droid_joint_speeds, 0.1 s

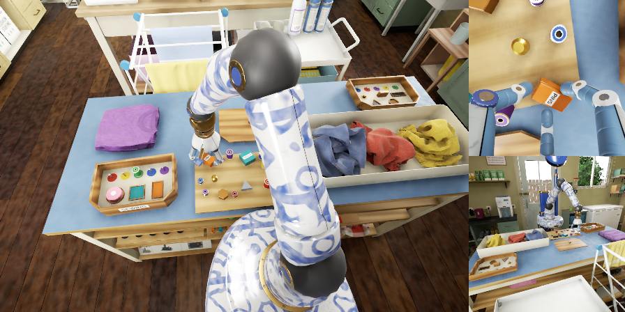R joints -18 36 9 110 -9 34 -13, 456 191 41, 0 1 -100, 70 72 0, 44, tips 0 -30 146, 26 15 146, -26 15 147. Torso joints 527. Base. Camera 10 144 738, 54 -5 -84, -10 -100 0

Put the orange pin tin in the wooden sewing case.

[-0.01, 0.03, -0.01, 0.00, -0.01, -0.03, 0.01, 0.69, 0.000, 0.000, 0.000, 0.000, 0.000, 0.000, 0.000, 0.000, 0.000, 0.000, 0.000, 0.000, 0.00]
